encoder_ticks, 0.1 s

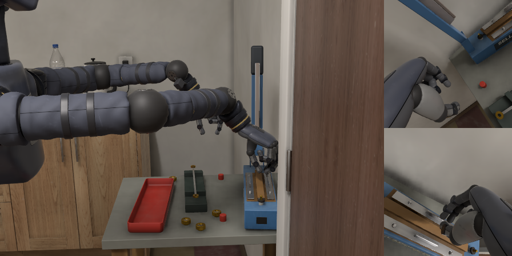R joints 91 4 -98 56 -121 71 -106, 717 -12 109, 2 -1 -100, 97 -25 2, 2, tips 16 39 122, 23 56 124, 6 57 123, -10 40 66, -21 39 59. L joints 86 57 -81 95 72 -62 28, 621 275 152, 0 0 -100, -97 24 0, 19, tips 15 -23 125, 15 -70 126, 6 -43 74, -10 -41 66, -22 -39 59. Torso joints 678. Base. Camera 374 -1163 525, 13 96 -24, 99 -14 -2
3085,2093,933,2684,666,2854,843,2,16,39,122,23,56,124,6,57,123,-10,40,66,-21,39,59,3025,2692,1125,3130,2863,1342,2367,19,15,-23,125,15,-70,126,6,-43,74,-10,-41,66,-22,-39,59,678,0,0,2048

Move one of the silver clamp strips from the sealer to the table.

3081,2077,935,2645,670,2842,821,3,16,43,121,23,54,124,6,54,123,-10,40,65,-21,39,58,3025,2692,1125,3130,2864,1342,2367,19,15,-23,125,15,-70,126,6,-43,74,-10,-41,65,-21,-39,59,678,0,0,2048
